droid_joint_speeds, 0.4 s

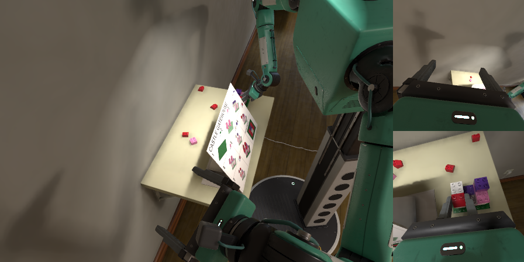R joints 19 69 -105 116 -31 -71 -43, 245 -424 91, 59 -28 -75, -43 -90 0, 31. L joints 20 42 29 114 -87 88 -7, 537 420 635, 65 -68 -34, -61 -73 30, 110. Torso joints 915. Base. Camera 491 637 1065, 1 -66 -75, -99 7 -8

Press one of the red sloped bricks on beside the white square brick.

[0.00, -0.01, 0.01, -0.02, 0.01, 0.01, 0.00, 0.82, 0.00, 0.00, 0.00, 0.00, 0.00, 0.00, 0.00, 0.00, 0.000, 0.000, 0.000, 0.000]
